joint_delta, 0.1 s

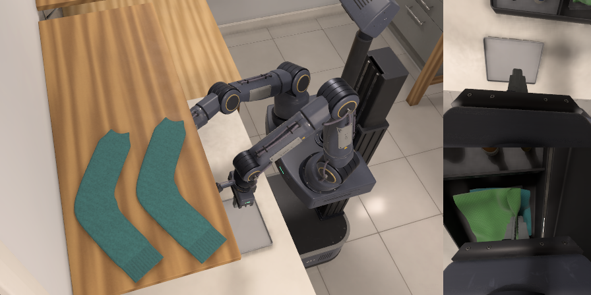R joints -22 80 0 21 -22 76 -65, 698 32 50, 19 2 -98, 98 0 19, 5. L joints -60 27 -70 107 8 56 -11, 427 226 146, 9 -1 -100, 0 -100 1, 0. Torso joints 463. Base. Camera 724 866 1466, -20 -54 -82, -95 30 3

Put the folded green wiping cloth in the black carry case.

R500505500490500506498509
